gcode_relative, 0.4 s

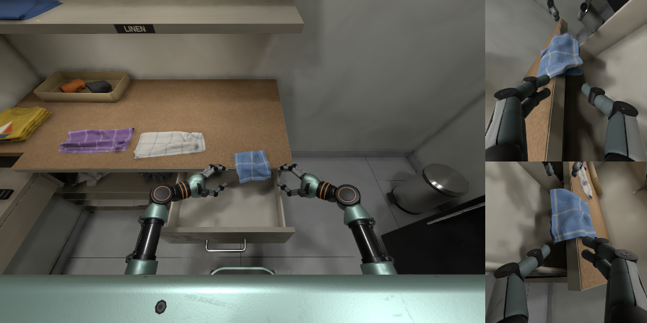R 484 -152 803, 55 75 -38, 57 0 82, 48, tips 0 -34 145, 12 32 147, -12 32 146. L 483 73 802, 51 -79 -35, -58 0 -82, 48, tips 0 33 145, 12 -32 147, -12 -32 147. Base. Head 0 55. Camera 124 -1 1425, 57 0 -82, 0 -100 0

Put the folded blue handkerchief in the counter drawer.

T1 G91 G1 X0.6 Y14.2 Z0.1 A0.0 B0.0 C0.0 S48.9
T2 G91 G1 X1.2 Y12.6 Z0.0 A0.0 B0.0 C0.0 S48.3
M100 (base) -1.0 -10.2 0.0
